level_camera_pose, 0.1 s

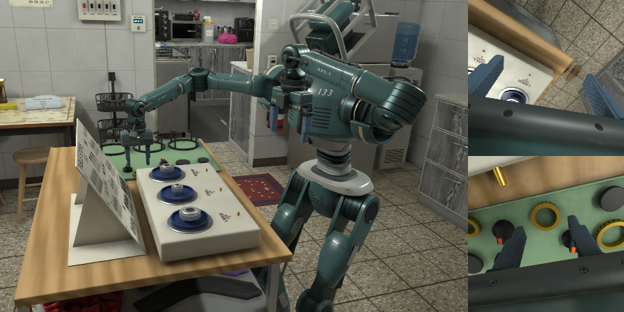R -333 575 1429, 1 100 1, -95 1 -33, 58. L 166 336 1103, 0 100 0, 62 0 -79, 110. Base. Camera 632, 1 35 94, 100 -4 0
R417644607501600501405501467058 L542584526500600500562500421110 B500500500

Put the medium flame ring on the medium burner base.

R417646607
